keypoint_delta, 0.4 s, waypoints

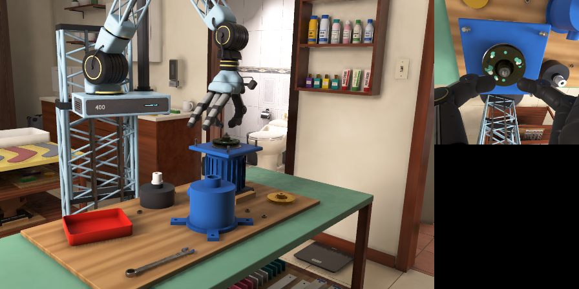R 32 203 1243, -3 100 -4, -67 -5 -74, 32, tips 0 -29 158, 30 124 157, 0 26 160, -30 124 157. Base. Camera 1240, 0 21 98, 100 -2 0

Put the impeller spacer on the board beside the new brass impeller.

R501525500502501503496500496t500500500i500500500m500500500r500500501
